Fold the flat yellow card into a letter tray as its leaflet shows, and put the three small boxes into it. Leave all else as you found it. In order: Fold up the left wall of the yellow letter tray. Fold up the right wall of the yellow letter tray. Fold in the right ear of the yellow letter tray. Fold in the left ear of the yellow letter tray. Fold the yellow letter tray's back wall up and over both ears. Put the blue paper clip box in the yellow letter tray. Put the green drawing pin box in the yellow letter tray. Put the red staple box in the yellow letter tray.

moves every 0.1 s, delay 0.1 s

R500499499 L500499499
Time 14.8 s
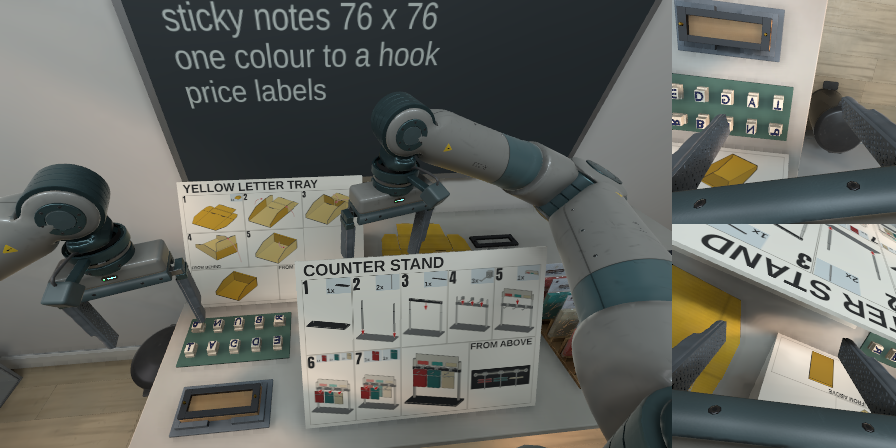C539 R524604344500600500406500466128e603568348 L425617316500600500406500466128e359578273 E480539

R500498499 L500498499
R500494499e499496500 L500494499e500495500
R500488499e499490500 L500488499e500489500
R500481499e499482500 L500481499e500482500
R500475498e499477500 L500475499e500477501
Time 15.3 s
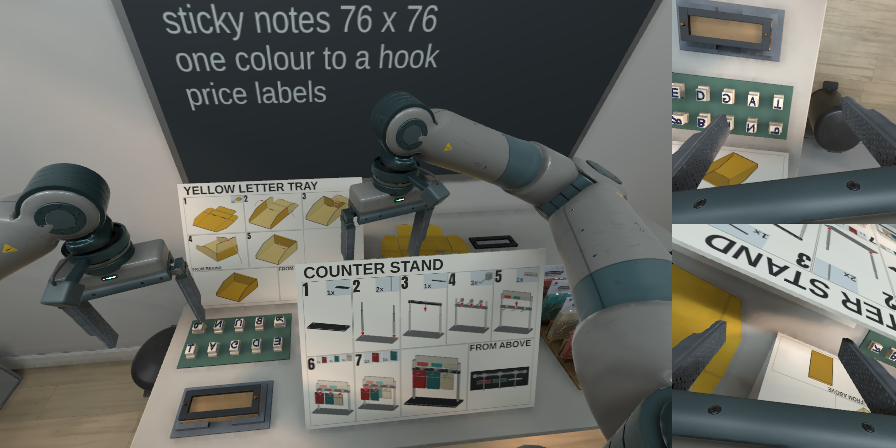C539 R524604344500600500406500466128e603568348 L425617316500600500406500466128e359579273 E480539

R500468498e498473501 L500469499e501473502
R500465499e498470501 L500466499e501470502
R500465499e498469501 L501465499e501469502
R500468499e499470501 L500467499e501470501
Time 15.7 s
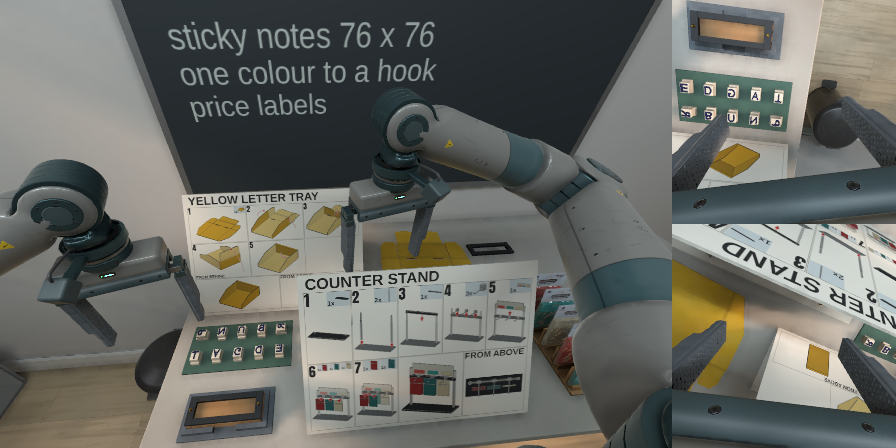C539 R524603344500600500406500466128e603567348 L425615317500600500406500466128e359577273 E480539

R500469499e499471501 L500469498e500470500
R500471499e499473500 L500471498e500473500
R500472499e499474500 L500473498e500473500
R500473498e499475500 L500473499e501475500
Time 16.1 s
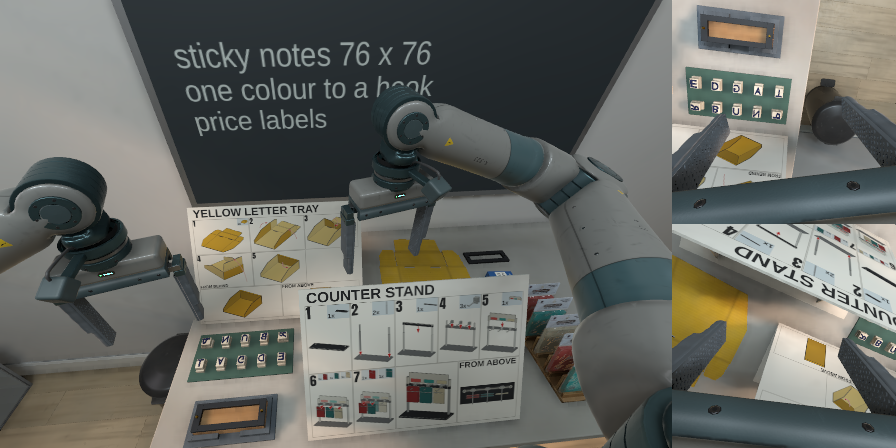C539 R524602344500600500406500466128e603566348 L425615316500600500406500466128e359577273 E480539

R500470498e499472500 L500470499e501472501
R500470499e499472500 L500470499e501472500
R500468499e499469500 L500468499e500469501
R500471499e499473500 L500471499e500472500
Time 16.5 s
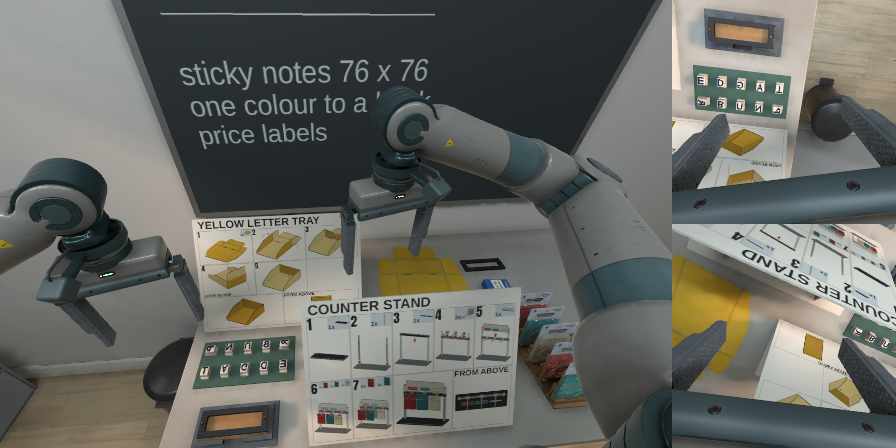C539 R524603344500600500406500466128e603567348 L425615316500600500406500466128e359577273 E480539

R500470499e499472500 L500470499e500471501
R500473499e499475500 L500473499e501474500
R500472499e499473500 L501472499e501473500
R500470498e499471500 L501470498e501471500
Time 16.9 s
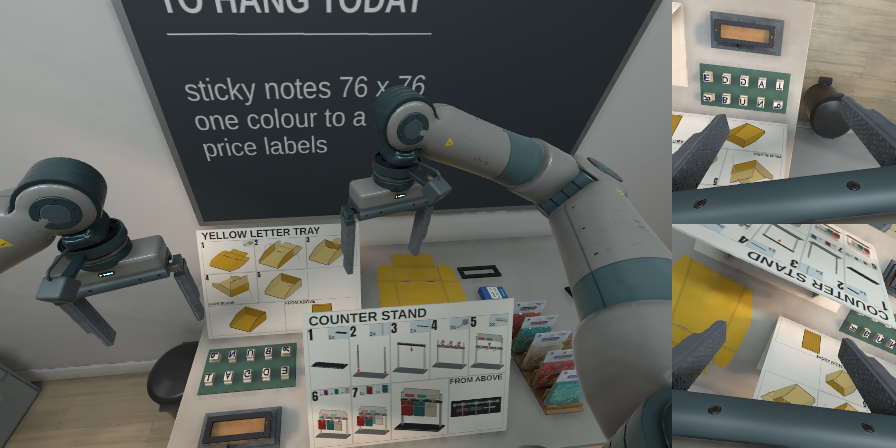C539 R524603344500600500406500466128e603568348 L425615316500600500406500466128e359578273 E480539

R500468498e499469500 L501468498e500470500
R500466498e499469500 L500467498e500469500
R500468498e499469500 L500468499e500469500
R500471499e500471500 L500472499e500471499
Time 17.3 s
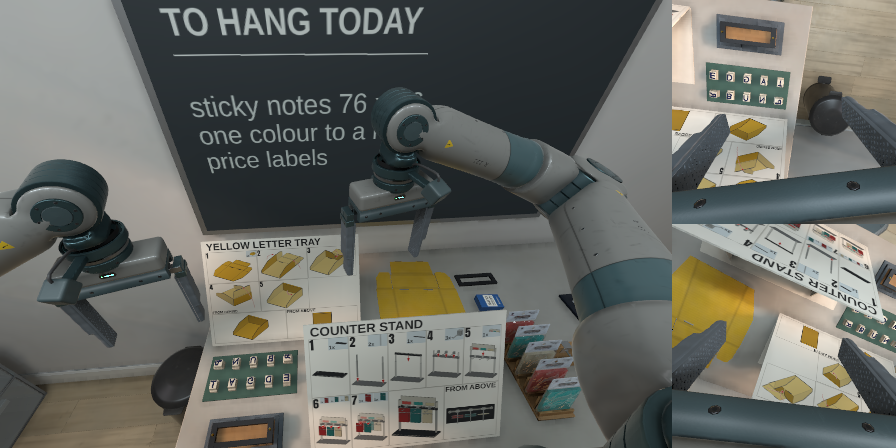C539 R524603344500600500406500466128e603567348 L425615316500600500406500466128e359577273 E480539

R500477499e500476500 L500477499e500476499
R500484499e500484500 L500484499e500484499
hold
hold
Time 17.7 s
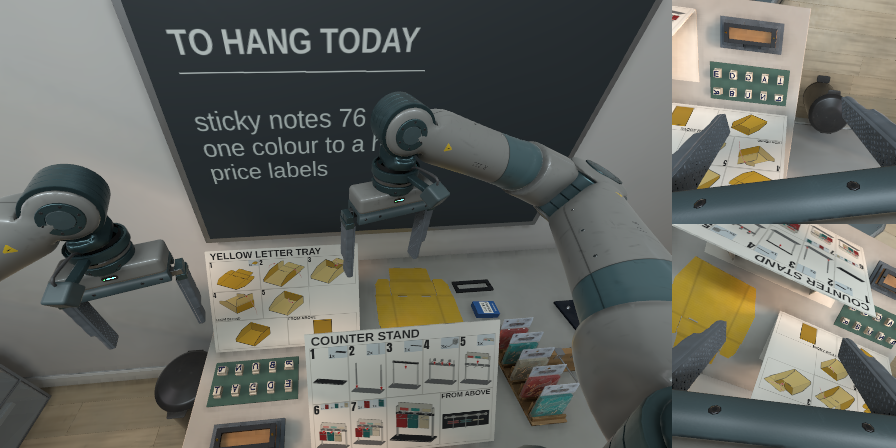C539 R524605344500600500406500466128e603568348 L425617316500600500406500466128e359578273 E480539

hold
hold
E496501
E477505
E446512
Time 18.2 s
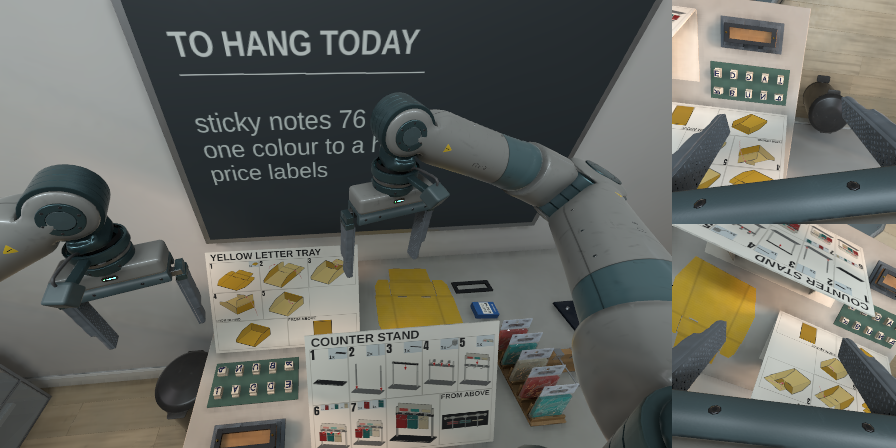C539 R523605344500600500406500465128e602568348 L425617316500600500406500465128e358578271 E480539

E411520
E385526
E373529
E379528
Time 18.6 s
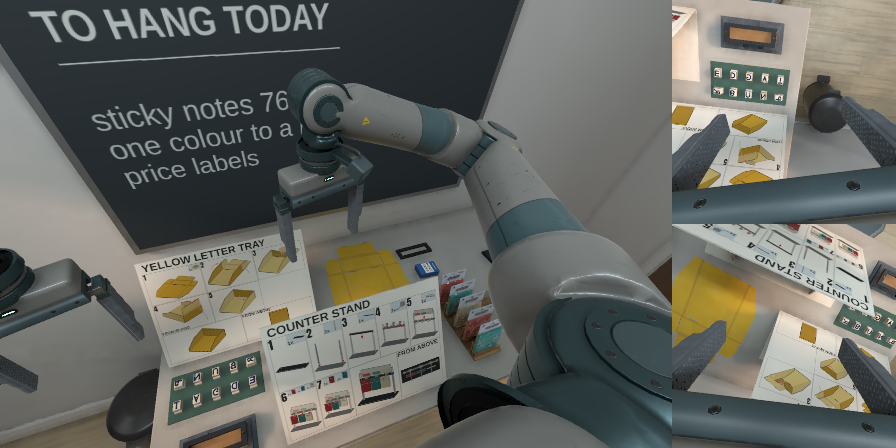C544 R481603344500600500425500434128e553566377 L398615283500600500425500434128e352576218 E459544

E401523
E437515
hold
hold
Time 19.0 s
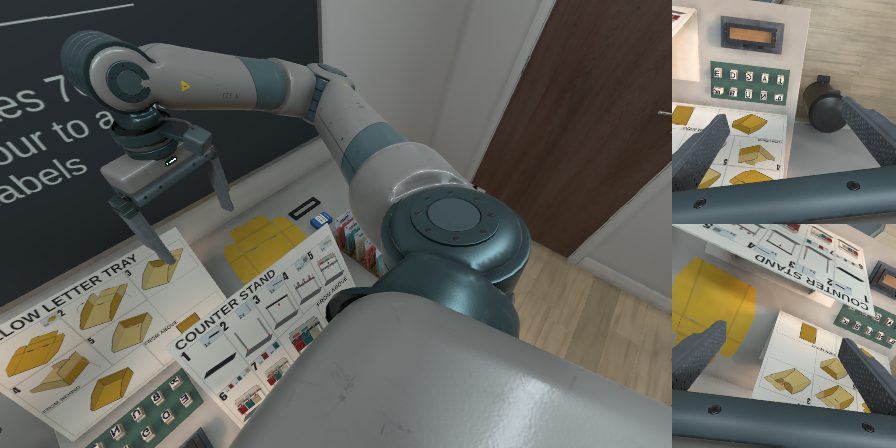C549 R437601328500600500456500410128e491564386 L385613239500600500456500410128e368575161 E436549

hold
hold
hold
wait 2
B501496497
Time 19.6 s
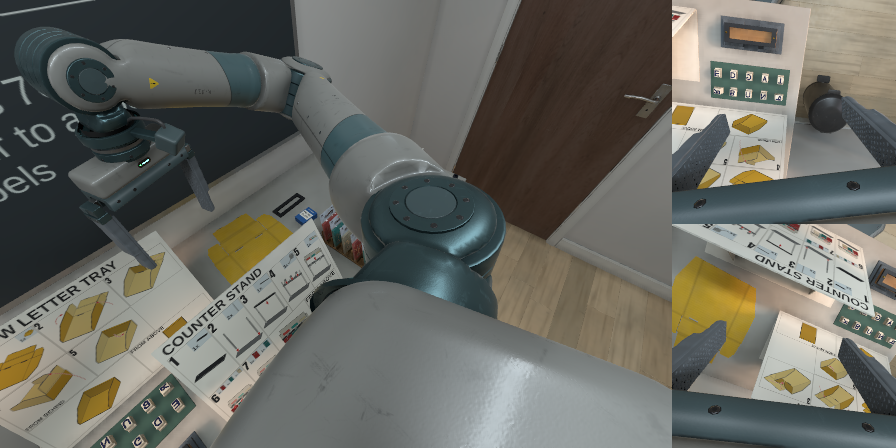C550 R435601326500600500458500409128e487564385 L385613236500600500458500409128e370574158 E434549

B502488490
B504478482
B505469474
B507461467
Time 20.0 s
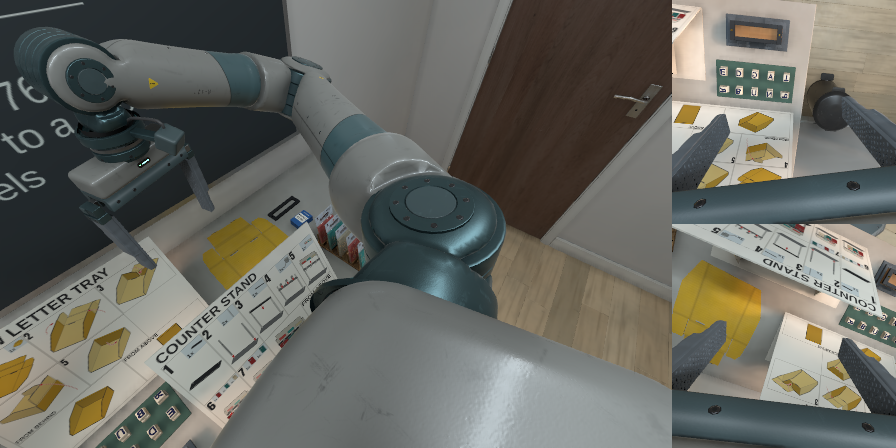C549 R435600327500600500458501409128e490564390 L385613237500600501458501409128e370575164 E434549

B508453461
B509446455
B509440450
B509435446
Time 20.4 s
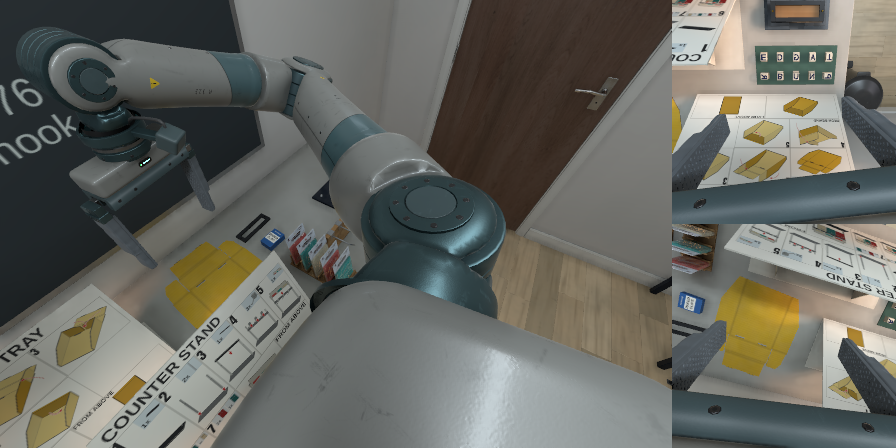C549 R435601327500600500458500409128e488564386 L385613237500600500458500409128e371574159 E434549

B510432443
B510430441
B510429440
B510429441
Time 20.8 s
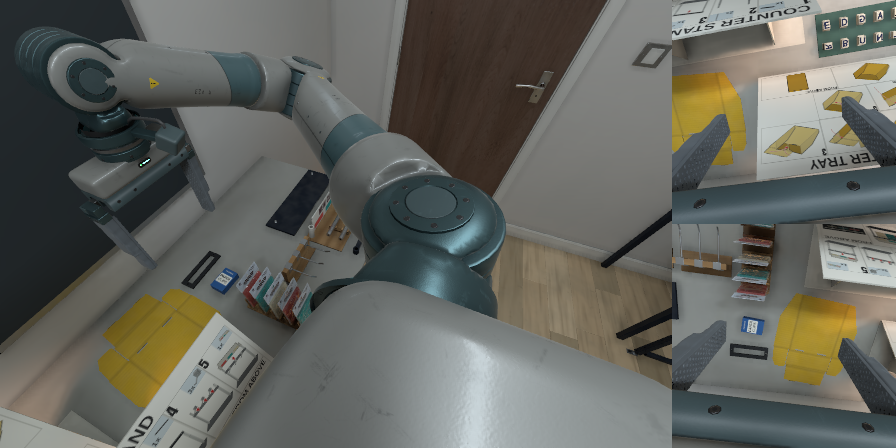C550 R435601326500600500458500409128e492564390 L385613236500600500458500409128e370574165 E434549

B510432442
B509435445
B509439449
B509445454
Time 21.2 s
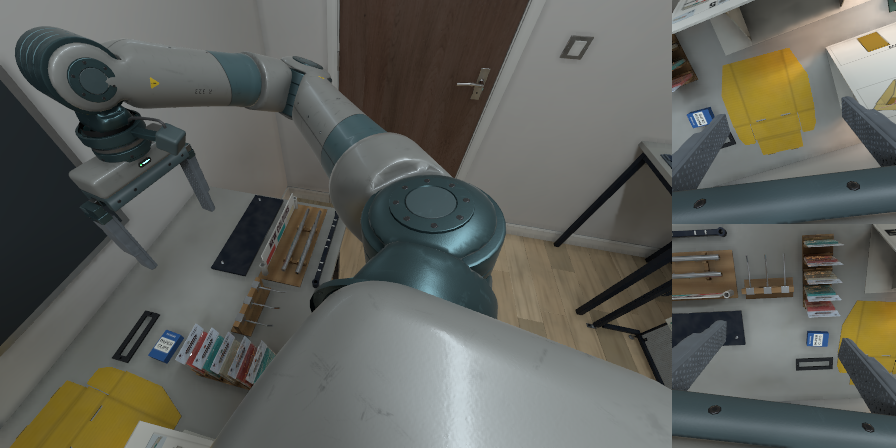C550 R435601326500600499458500409128e491564388 L385613236500600500458500409128e370574163 E434549

B508452459
B506460465
R500498496 B505468473
B504477480
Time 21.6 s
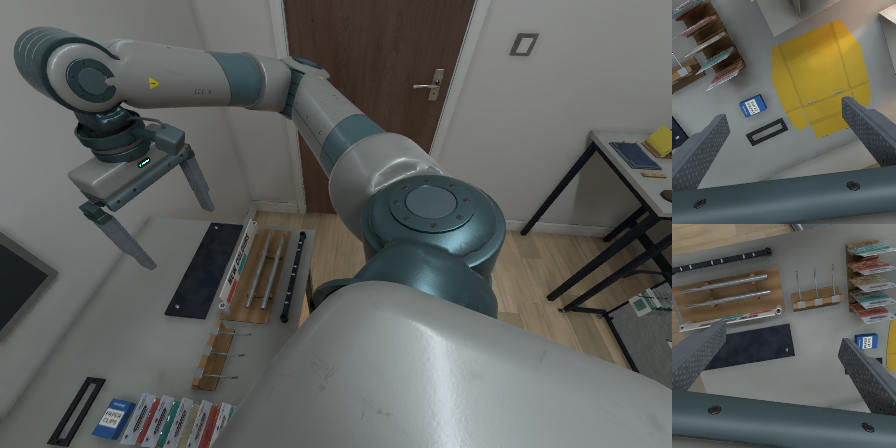C550 R435601326500600499458499409128e488564385 L385613235500600500458500409128e370574159 E434549

B503486488
hold
hold
hold
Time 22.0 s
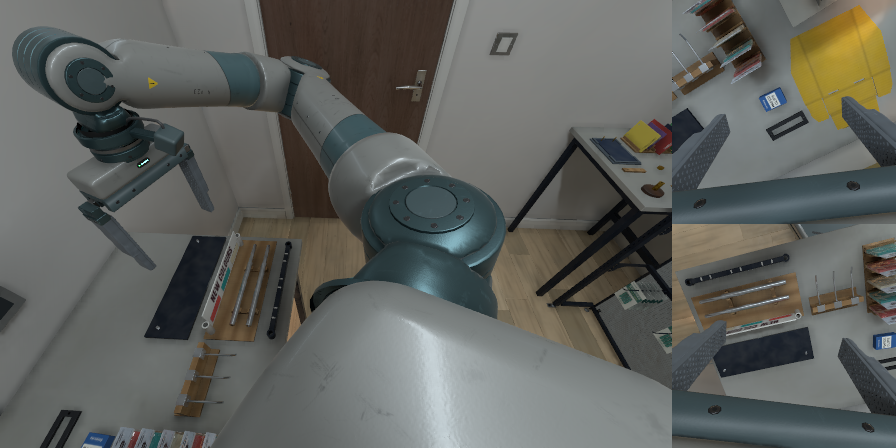C550 R434601326500600499458499409128e486564384 L385613235500600500458500409128e369574156 E434549

hold
hold
hold
hold
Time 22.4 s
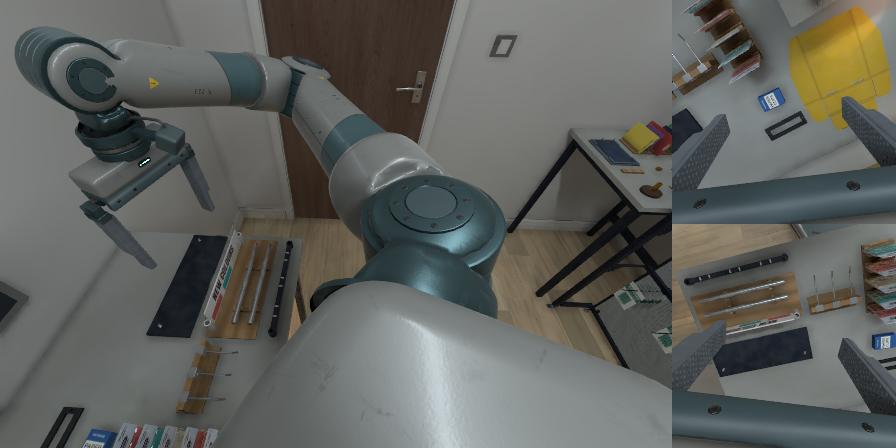C550 R435600326500600500458500409128e487564386 L385613236500600500458500409128e370574158 E434549

hold
hold
hold
E509501
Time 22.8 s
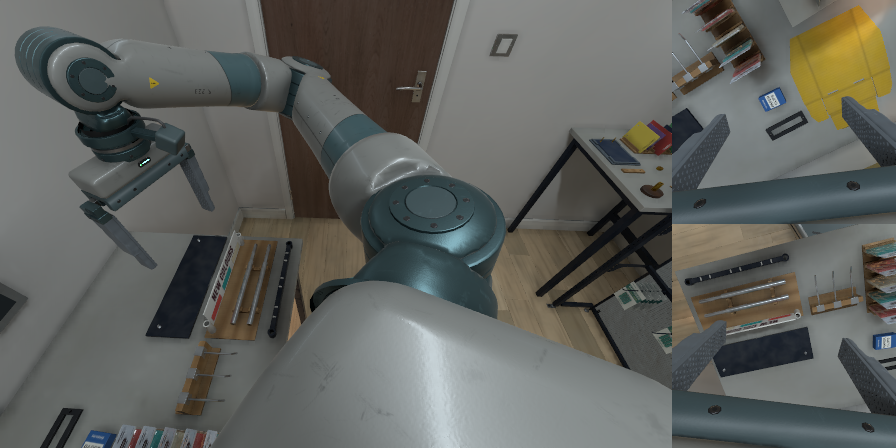C550 R435600326500600500458500409128e487564385 L385613236500600500458500409128e370574158 E434549

E529503
E558507
E590511
E618515
